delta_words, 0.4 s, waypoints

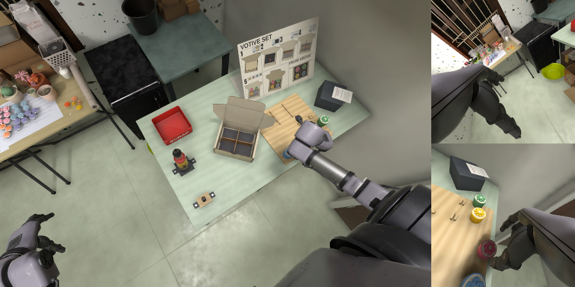R 413 825 319, 0 100 0, 98 0 21, 41, tips 15 8 125, 24 84 126, 5 44 75, -11 40 66, -27 38 60. L -505 701 -28, 0 100 0, 60 0 -80, 96, tips 15 12 123, 26 -105 124, 5 -106 125, -16 -106 122, -40 -102 103. Base. Camera 930, 0 93 36, 100 0 0

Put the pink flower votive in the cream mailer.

R left 1 down 56 tipaway 0t500500500i500500500m500500500r500499500l500500499 L right 0
